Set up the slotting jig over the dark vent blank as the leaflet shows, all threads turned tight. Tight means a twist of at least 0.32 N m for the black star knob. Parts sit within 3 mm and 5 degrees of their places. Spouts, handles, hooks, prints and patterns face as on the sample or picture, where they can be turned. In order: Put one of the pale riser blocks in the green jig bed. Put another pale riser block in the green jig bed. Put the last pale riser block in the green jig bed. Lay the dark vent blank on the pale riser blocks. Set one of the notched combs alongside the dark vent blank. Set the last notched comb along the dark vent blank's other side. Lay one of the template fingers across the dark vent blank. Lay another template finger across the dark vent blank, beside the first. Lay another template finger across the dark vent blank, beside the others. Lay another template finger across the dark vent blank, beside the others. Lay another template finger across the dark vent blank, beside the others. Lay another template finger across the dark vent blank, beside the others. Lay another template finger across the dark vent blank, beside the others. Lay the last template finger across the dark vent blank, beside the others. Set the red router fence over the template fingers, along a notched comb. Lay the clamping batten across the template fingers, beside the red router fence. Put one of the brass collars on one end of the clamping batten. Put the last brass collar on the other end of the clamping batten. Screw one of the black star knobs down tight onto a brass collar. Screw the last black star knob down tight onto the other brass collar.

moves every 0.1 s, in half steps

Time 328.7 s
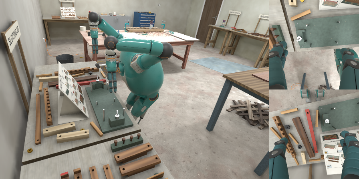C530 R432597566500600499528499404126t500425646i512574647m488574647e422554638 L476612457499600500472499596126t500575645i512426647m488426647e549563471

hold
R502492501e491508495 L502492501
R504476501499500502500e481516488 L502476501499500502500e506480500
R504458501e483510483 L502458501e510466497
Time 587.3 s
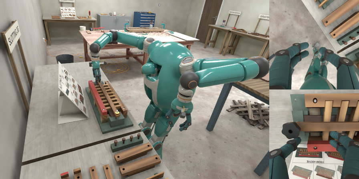C530 R438643533499600499545500411071t500458645i512547647m488547647e464577603 L560625390500600500404500527025t500522646i512479647m488479646e633554406

R511502544t500491500
R527502540t500492500
R522500522
hold
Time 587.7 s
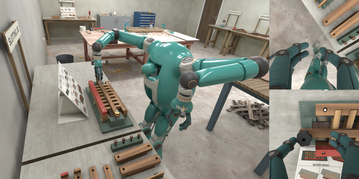C530 R441643540499600500545500411082t500448645i512547647m488547647e467576610 L560625391500600500404500527025t500522646i512479647m488479646e633554407

Rt500501500
Rt500503500
R501500502t500504500
Rt500505500
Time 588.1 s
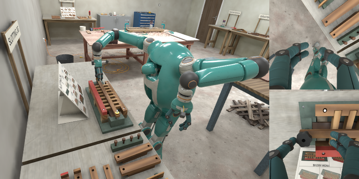C530 R441643540499600500545500411082t500448645i512547647m488547647e467576610 L560625390500600500404500527025t500522646i512479647m488479646e633554406

R509500500
R527500500t500505500
R538500495t500506500
R538500483t500507500
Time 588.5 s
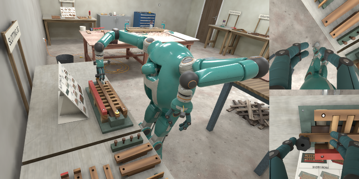C530 R445643541499600500545501411082t500447645i512547647m488547647e468575611 L560625391500600500404500527025t500522646i512479647m488479646e633554406

R529500469t500508500
R516500456t500509500e485498470
R496498453t500510500
R476498456
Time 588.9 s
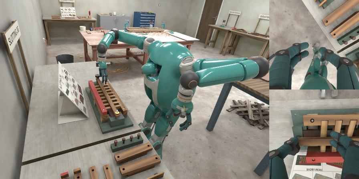C530 R451644535500600500544501410077t500453645i512547647m488547647e465576606 L561625391500600500404500527025t500522646i512479647m488479646e633554407

R460500469
R457500486t500498500
R461500502t500496500
R465500515t500494500
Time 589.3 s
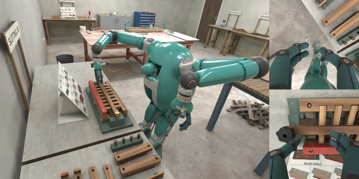C530 R442643530499600500545500411071t500459645i512547647m488547647e463577601 L560625390500600500404500527025t500522646i512479647m488479646e633554407

R474502529t500494500
R487502540t500492500
R502502544t500491501
R522502543t500491500
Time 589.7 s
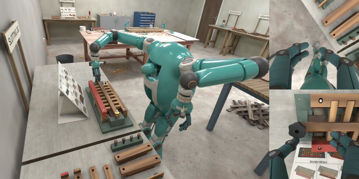C530 R437643536498600499546500411077t500453645i512547647m488547647e465577606 L560625390500600500404500527025t500522646i512479647m488479646e633554407

R539502532t500495500
R544502516
R542502499t500502500
R537500484
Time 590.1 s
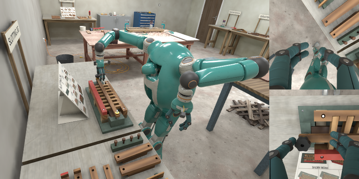C530 R445644541499600500545500411084t500446645i512547647m488547647e468576611 L560625391500600500404500527025t500522646i512479647m488479646e633554407

R529500469t500505501
R519498457t500507501e486498469
R503498449t500509501
R482498442t500510501
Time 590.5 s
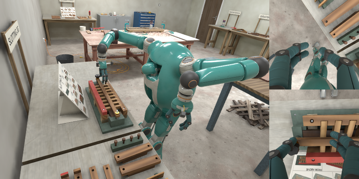C530 R451643533499600500544500410080t500450646i512547647m488547647e465576606 L561624391500600500404500527025t500522646i512479647m488479646e633554407

R460500453t500506500
R450502476t500502500
R445500503t500498500
R449498523
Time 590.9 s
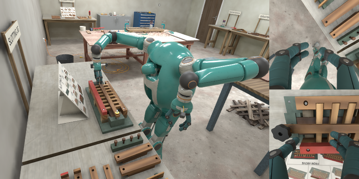C530 R441644527499600500545500411075t500455646i512547647m488547647e463578599 L560625390500600500404500527025t500522646i512479647m488479646e633554406

R463500541
R480502553
R501500555
R523498551
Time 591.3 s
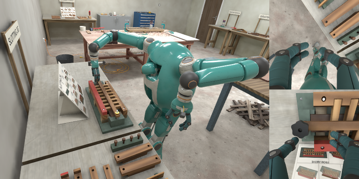C530 R436643538499600500545500411077t500453646i512547647m488547647e465577606 L560625390500600500404500527025t500522646i512479647m488479646e633554406

R530500537
R515500517
hold
hold
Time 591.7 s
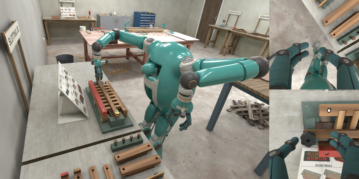C530 R440643543499600500545500411077t500453646i512547647m488547647e468576612 L560625390500600500404500527025t500522646i512479647m488479646e633554406

hold
hold
R498500505500484500500e502492504
R495500512500468500500
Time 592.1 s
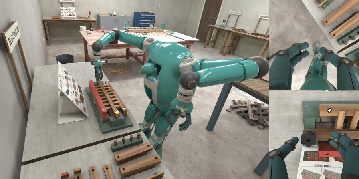C530 R440643543499600500549500413077t500453646i512547647m488547647e468576612 L560625390500600500404500527025t500522646i512479647m488479646e633554407

R493500513500460500500
R495500512500460500500t500503498i500496498m500496498
R496502509500460500500t500509492i500488488m500488488
R496502506500460500500t500511488i500488487m500488487
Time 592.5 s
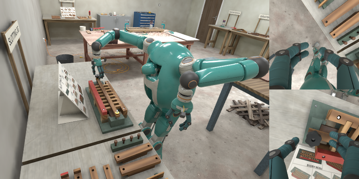C530 R438644546499600500573501431069t500456644i512542644m488542644e469576613 L560625390500600500404500527025t500522646i512479647m488479646e633554407

R497504504500462500500t500512486i500488487m500488487
R500506500500462500500t500510493i500500501m500500501
R500508500499460498500t500509499i500495501m500495501
R500508500499460498500t500497502i500497497m500497497
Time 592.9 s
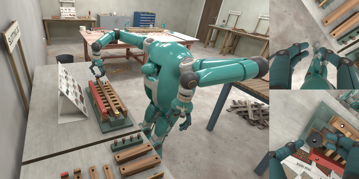C530 R438645546499600499589500455047t500470633i512534636m488534637e469577614 L560625390500600500404500527025t500522646i512479647m488479646e633554407

R500508500500462500500t500499498i500498494m500498494
R499508498500462500500t500497496i500500495m500500495
R500508500500460500500t500502496i500500498m500500498e498498496
R500506500500460500500t500501500i500497499m500496499
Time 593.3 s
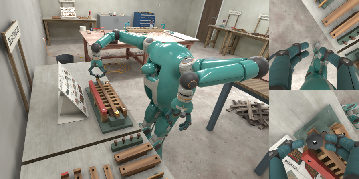C530 R438647546500600499599500483045t500468630i512530630m488531631e469577613 L560625390500600500404500527025t500522646i512479647m488479646e633554407

R500504500500462500500t500507499i500491497m500491497
R500504500500464500500t500504499i500495500m500495500
Rt500506499i500491501m500494501
R498500501500498500500i500502502m500501502
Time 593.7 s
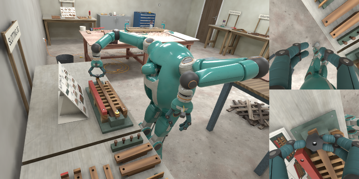C530 R438647546500600499600500507034t500473629i512525630m488524630e469578613 L560625390500600500404500527025t500522646i512479647m488479646e633554407

hold
R498502501500508500500t500505497i500495498m500495498
R500502500500540500500t500511494i500487495m500488495
R501500502500574500500t500511494i500486494m500487494
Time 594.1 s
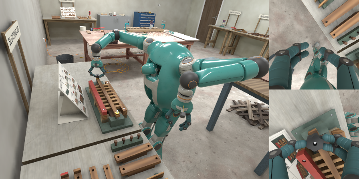C530 R438647546500600499600500500032t500476629i512525631m488524630e469578613 L560625390500600500404500527025t500522646i512479647m488479646e633554407

R500500500500592500500t500512494i500486494m500487495
R500500500500594500500e502492499
R500500500500596500500
R500500500500596500500t500513494
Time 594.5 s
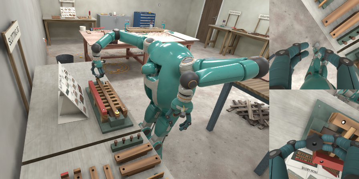C530 R438647546500600499579500438031t500475629i512524630m488523630e469577613 L560625390500600500404500527025t500522646i512479647m488479646e633554407

R500500500500594500500
R500500500500588500500
R500500500500556500500
R500500500498522501500t500515493i500485494m500486494
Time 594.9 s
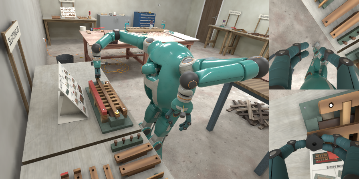C530 R438647546499600499523499403031t500475629i512524630m488523630e469577614 L560625390500600500404500527025t500522646i512479647m488479646e633554406

Rt500517492i500484493m500484493
Rt500519490i500482491m500483491
R499500498499506498500m500483491
R499500498499532498500
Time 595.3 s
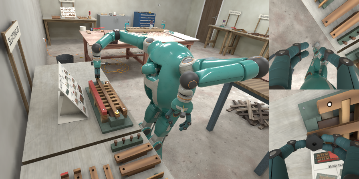C530 R438647546499600499520499402031t500475629i512524631m488523631e469577614 L560625390500600500404500527025t500522646i512479647m488479646e633554406

R500500500500560500500e499492498
R499500498500574500500
R499500498500578500500
R499500498498578501500
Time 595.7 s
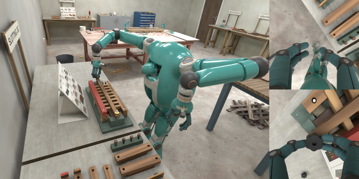C530 R438647546499600499471499404031t500475629i512523631m488523631e469576614 L560625390500600500404500527025t500522646i512479647m488479646e633554407

R499500498498574501500
R499500498500548500500
hold
hold
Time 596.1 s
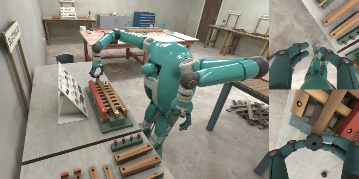C530 R438647546498600499441499419031t500475630i512523631m488523630e469576614 L560625390500600500404500527025t500522646i512479647m488479646e633554407

hold
E508500
E530500
E563500
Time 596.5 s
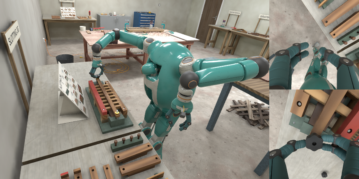C530 R438647546498600499441499419031t500475630i512523631m488523630e469576614 L560625390500600500404500527025t500522646i512479647m488479646e633554407

E596500
E621500
E631500
E625500
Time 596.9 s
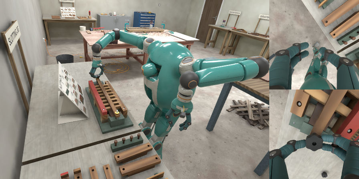C530 R438647546498600499441499419031t500475630i512523631m488523630e469576614 L560625390500600500404500527025t500522646i512479647m488479646e633554407

E602500
E567500
hold
hold
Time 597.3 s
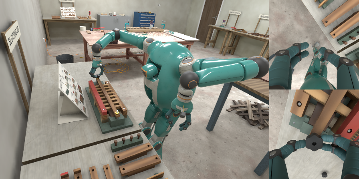C530 R438647546498600499441499419031t500475630i512523631m488523630e469576614 L560625390500600500404500527025t500522646i512479647m488479646e633554407

hold
hold
hold
hold
R499500497498492499500t500517491i500484492m500485492
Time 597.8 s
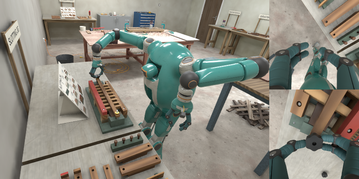C530 R438647546498600499441499419031t500475630i512523631m488523630e469576614 L560625390500600500404500527025t500522646i512479647m488479646e633554407

R499500497498480499500t500508496i500492497m500493497
R499500497500476500500t500499500i500500501m500500501
R501500498500480500500t500498500i500502500m500502500
R500496500500488500500t500497500i500503500m500504500
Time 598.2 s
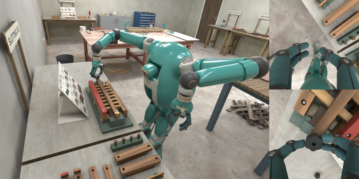C530 R438647546499600499453498412033t500473630i512524631m488523631e469577614 L560625390500600500404500527025t500522646i512479647m488479646e633554407

R500488500t500496500i500505500m500505500
R498476499500494500500t500495501i500505500m500506500
R499468502500488500500t500497500
R498468504500480500500e504480502
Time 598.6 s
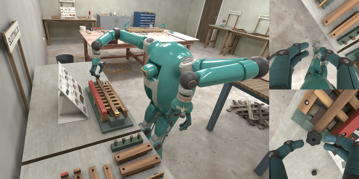C530 R438642546499600499460498408043t500469630i512529631m488529631e469575614 L560625390500600500404500527025t500522646i512479647m488479646e633554407

R499472502500472500500
R497478503500466500500
R496484505500464500500
R496488505500464500500
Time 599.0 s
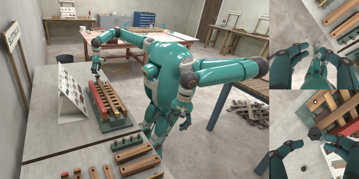C530 R438637547499600498485498401044t500468630i512530631m488530631e470573615 L560625390500600500404500527025t500522646i512479647m488479646e633554407

R496490505500464500500
R495488507500466500500
R494488508500468500500
R495492507500476500500
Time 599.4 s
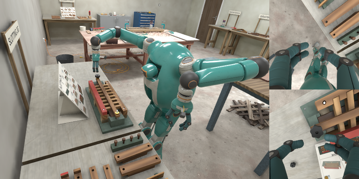C530 R437635548499600498510498400044t500468630i512530631m488530631e471572616 L560625390500600500404500527025t500522646i512479647m488479646e633554407

R496496505500486500500
R497496503502494501500
R499498502
R501500498500500500500
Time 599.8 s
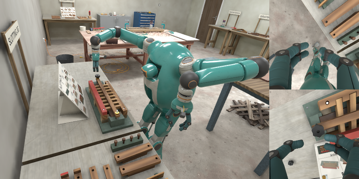C530 R436634549499600499514499401044t500468630i512530631m488530631e471572616 L560625390500600500404500527025t500522646i512479647m488479646e633554407

hold
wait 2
B504498500
B515493500
B529487500
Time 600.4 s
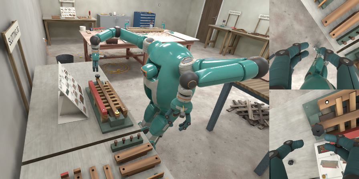C530 R435634549499600499514499401044t500468630i512530631m488530631e468572616 L559625390499600500404499527025t500522646i512479647m488479646e630554407

B541481499
B547478499
B546479499
B539482499
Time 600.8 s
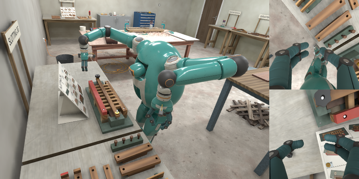C530 R412635549499600499514499401044t500468630i512530631m488530631e448572616 L536625391500600500404500527025t500522646i512479647m488479646e609554406

B526488500
B512495500
hold
hold
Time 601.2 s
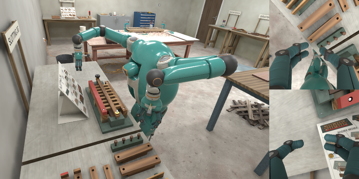C530 R404635549499600499513499401044t500468630i512530631m488530631e439572616 L528625390500600500404500527025t500522646i512479647m488479646e601554406

hold
hold
hold
hold
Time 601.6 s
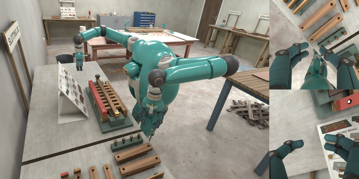C530 R405635549499600499513499401044t500468630i512530631m488530631e440572616 L529625390500600500404500527025t500522646i512479647m488479646e601554406

R502498501
hold
hold
R493504506500494500500
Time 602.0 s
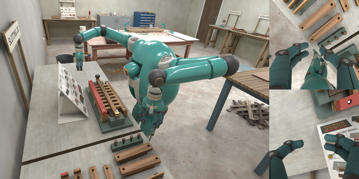C530 R405634549499600499513499401044t500468630i512530631m488530631e440572616 L529625390500600500404500527025t500522646i512479647m488479646e601554406

R486510512500488500500
R477516523500480500500
R467522532500472500500
R461528536500466500500
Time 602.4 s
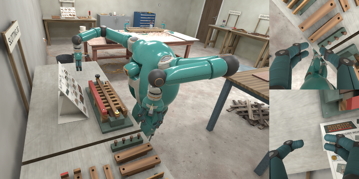C530 R402637553499600499525499403044t500468630i512530631m488530631e441574617 L529625390500600500404500527025t500522646i512479647m488479646e601554406

R458530537500464500500
R456530538500464500500
R456528538500462500500
R456528538500462500500
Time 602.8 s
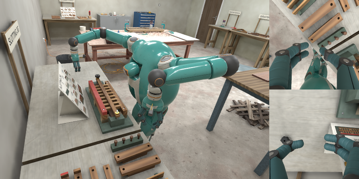C530 R391644562500600498553499415044t500468630i512530631m488530631e440577618 L529625390500600500404500527025t500522646i512479647m488479646e601554406

R456528538499464502500
R455530535501464503500
R455530535502462501500
R454530537500462500500
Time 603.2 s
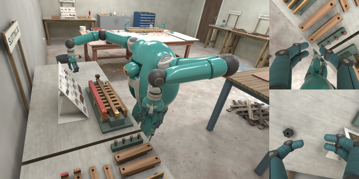C530 R381650570500600499574499433044t500468630i512530631m488530631e439581616 L529625390500600500404500527025t500522646i512479647m488479646e601554406

R452530536500462500500
R452530536500464500500e488516477
R452530536501464503500
R450532535501462503500
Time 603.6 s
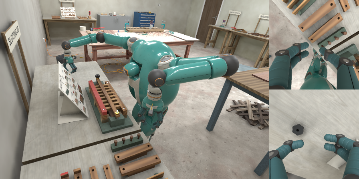C530 R371657578500600499589499455044t500468630i512530631m488530631e436586612 L529625390500600500404500527025t500522646i512479647m488479646e601554406

R453534534500464500500
R460532529500470500500
R466528525501476503500
R478520517501482503500
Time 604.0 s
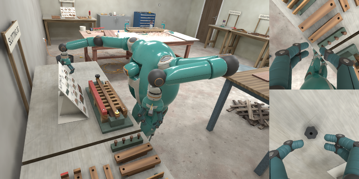C530 R363663584501600499597499475044t500468630i512530631m488530631e433592603 L529625390500600500404500527025t500522646i512479647m488479646e601554406

R490510509
R497504503500496500500
hold
hold
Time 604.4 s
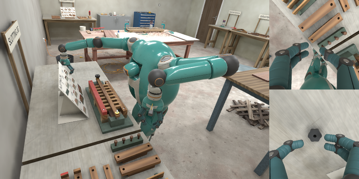C530 R360665585500600499598500481044t500468630i512530631m488530631e432594601 L529625390500600500404500527025t500522646i512479647m488479646e601554406

hold
R500508500502502501500
R500516500
R502526501
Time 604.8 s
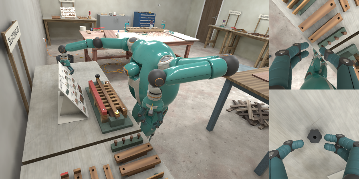C530 R360667585500600500598500480044t500468630i512530631m488530631e432594601 L529625390500600500404500527025t500522646i512479647m488479646e601554406

R502530501
R502532501
R500528500t500506500i500495500m500496500
R500520500t500507500m500495500
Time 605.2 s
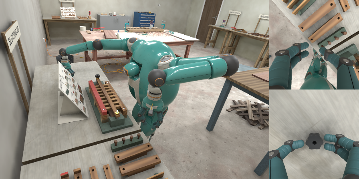C530 R361674585500600500598500480040t500471630i512528631m488528631e432598599 L529625390500600500404500527025t500522646i512479647m488479646e601554406

R500512500i500495500m500495500
Rt500504500i500495500m500495500
Rt500498500i500499500m500499500
Rt500501499i500497499m500497499
Rt500505497i500494497m500495498
Rt500509496i500492497m500493497
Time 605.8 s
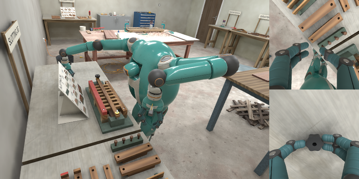C530 R361675585500600500598500480033t500474629i512524631m488524630e432599599 L529625390500600500404500527025t500522646i512479647m488479646e601554406

Ri500493497
R501498498t500509497i500492498m500492498
R507490494
R515476489t500509497
